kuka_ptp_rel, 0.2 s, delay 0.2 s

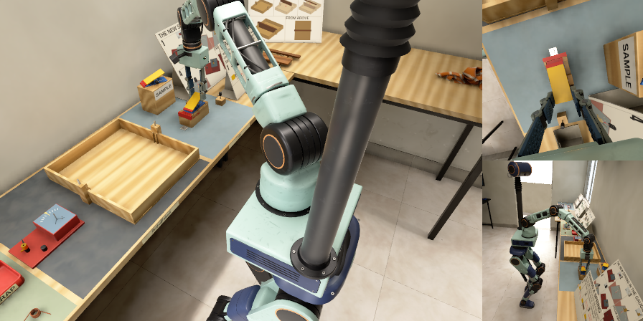R joints 30 55 -11 62 9 63 -131, 552 -373 99, 0 0 -100, 100 1 0, 38. Torso joints 350. Base. Camera -118 492 732, 36 -65 -67, -87 -48 0

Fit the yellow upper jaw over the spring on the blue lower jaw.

PTP_REL {A1 0.01, A2 0.06, A3 0.02, A4 0.08, A5 0.00, A6 -0.15, A7 0.00}
GRIP(32.8)
